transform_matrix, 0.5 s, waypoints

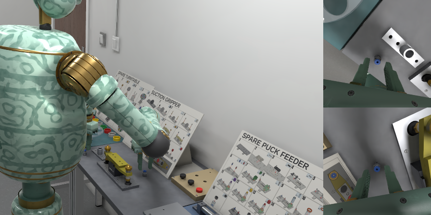R 414 -102 45, 0 1 -100, -94 35 0, 32. L 317 204 45, 0 0 -100, 34 -94 0, 32. Base. Camera -520 -1181 741, 65 70 -30, 75 -66 7
right matrix: -0.348 -0.937 0.005 0.414 -0.937 0.348 0.006 -0.102 -0.007 -0.002 -1.000 0.045; gripper: 0.032
left matrix: 0.942 0.336 0.004 0.317 0.336 -0.942 0.003 0.204 0.005 -0.002 -1.000 0.045; gripper: 0.032
base: 0.000 0.000 0.000

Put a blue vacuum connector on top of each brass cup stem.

right matrix: -0.349 -0.937 0.004 0.415 -0.937 0.349 0.006 -0.102 -0.007 -0.002 -1.000 0.030; gripper: 0.008
left matrix: 0.942 0.334 0.003 0.318 0.334 -0.942 0.003 0.203 0.004 -0.002 -1.000 0.029; gripper: 0.008
